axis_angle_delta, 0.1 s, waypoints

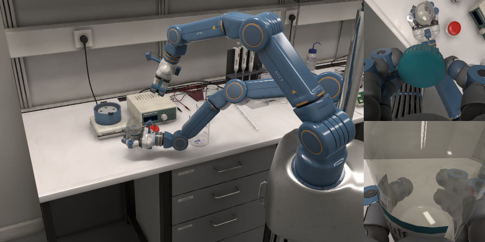R 771 -36 85, 95 32 4, 31 -95 8, 26, tips 0 -26 115, 16 23 116, -15 23 116. L 614 -26 344, 39 -9 -92, 14 -98 15, 45, tips 0 33 116, 16 -34 117, -16 -34 117. Camera 85 1191 882, 30 -83 -46, -94 -35 1

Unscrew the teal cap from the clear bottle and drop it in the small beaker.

right position: 1.6 -0.1 -3.5; rotation: 0.15 0.99 -0.09 5.6; gripper: 1.2; thumb: 0.0 1.6 -0.8; index: 0.1 -1.0 -0.4; middle: 0.1 -1.1 -0.5
left position: 0.0 0.0 0.0; gripper: 2.9; thumb: 0.0 -1.7 -0.7; index: -1.4 1.6 -0.7; middle: 1.2 1.4 -0.5
